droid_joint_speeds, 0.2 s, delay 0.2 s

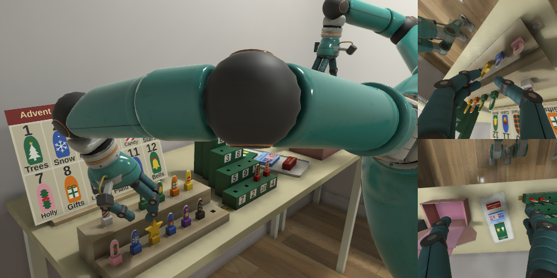R joints 146 82 -84 117 124 -98 -22, 393 -197 296, 0 0 -100, 0 100 0, 126, tips 0 -75 146, 12 74 147, -12 74 147. L joints 129 114 -118 89 -49 78 35, 411 492 109, 0 -43 -90, 72 62 -30, 22, tips 0 20 145, 12 -19 147, -12 -19 147. Torso joints 380. Base. Camera -59 794 449, 66 -68 -32, -71 -70 4

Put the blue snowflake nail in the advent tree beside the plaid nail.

[0.00, 0.00, 0.00, 0.00, 0.00, 0.00, 0.00, 0.00, 0.000, 0.000, 0.000, 0.000, 0.000, 0.000, 0.000, 0.000, 0.000, 0.00, -0.01, -0.01, -0.01, 0.00, 0.00, 0.00, 0.82, 0.000, 0.000, 0.000, 0.000, 0.000, 0.000, 0.000, 0.000, 0.000, 0.000, 0.000, 0.000, 0.00]
